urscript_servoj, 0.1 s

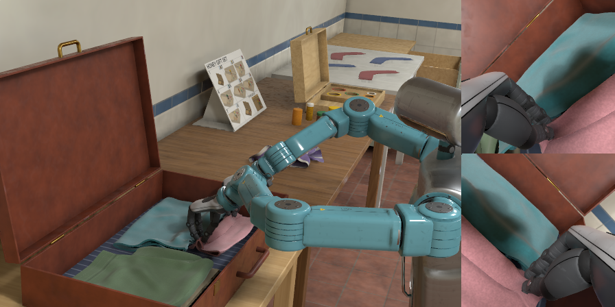R joints 119 19 -117 84 -121 53 -99, 692 -85 42, 12 0 -99, 99 2 12, 0, tips 16 35 126, 22 50 126, 6 49 124. L joints 103 24 -93 83 47 -67 70, 700 104 40, 12 0 -99, -99 -2 -12, 0, tips 16 -35 125, 21 -49 125, 9 -50 126. Torso joints 160. Base. Camera 64 1562 830, 34 -88 -33, -92 -38 6
servoj([2.0825, 0.3311, -2.0433, 1.4627, -2.1083, 0.9269, -1.7221]) # right
rq_move(255) # right
set_thumb([0.016, 0.035, 0.126]) # right
set_index([0.022, 0.050, 0.126]) # right
set_middle([0.006, 0.049, 0.124]) # right
servoj([1.7995, 0.4235, -1.6148, 1.4423, 0.8288, -1.1620, 1.2170]) # left
rq_move(255) # left
set_thumb([0.016, -0.035, 0.125]) # left
set_index([0.021, -0.049, 0.125]) # left
set_middle([0.009, -0.050, 0.126]) # left
set_torso([0.160])
set_base([0.000, 0.000, 0.0000])

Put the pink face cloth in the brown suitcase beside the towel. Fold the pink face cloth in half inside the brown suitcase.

servoj([2.1017, 0.3390, -2.0347, 1.4727, -2.0843, 0.9379, -1.7391]) # right
set_thumb([0.020, 0.074, 0.107]) # right
set_index([0.018, 0.026, 0.113]) # right
set_middle([0.005, 0.040, 0.119]) # right
servoj([1.8143, 0.4307, -1.6027, 1.4558, 0.8471, -1.1805, 1.2083]) # left
set_thumb([0.020, -0.071, 0.107]) # left
set_index([0.018, -0.026, 0.113]) # left
set_middle([0.005, -0.039, 0.119]) # left
